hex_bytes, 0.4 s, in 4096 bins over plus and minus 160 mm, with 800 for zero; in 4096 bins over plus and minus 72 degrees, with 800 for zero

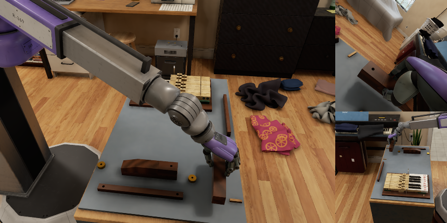R 154 561 475, 0 100 0, 99 0 -12, 29, tips 16 25 122, 21 69 123, 3 69 123, -13 69 119, -27 64 107. Base. Camera 663, 0 61 79, 100 0 0

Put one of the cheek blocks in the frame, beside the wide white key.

8F08235727FB802874D9B800800800800800800800800800800800800800800800800800800
